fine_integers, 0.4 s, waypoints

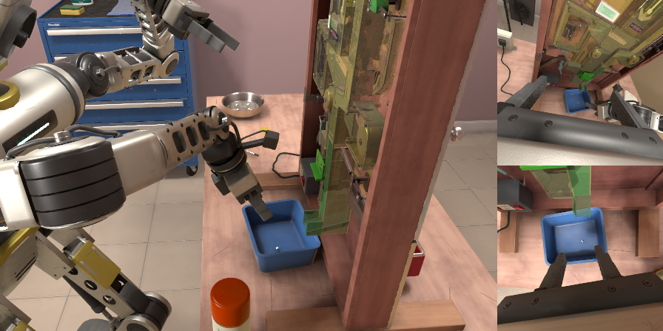R 454 142 143, 39 24 -89, 53 -85 0, 50. L 335 322 392, 86 -10 -50, 5 -96 28, 110. Camera 596 -469 660, -22 80 -56, 97 26 0
45351,14197,14348,-28179,-8133,-6850,4976,33506,32152,39228,25263,2766,14372,11000

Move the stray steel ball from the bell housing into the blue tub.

done
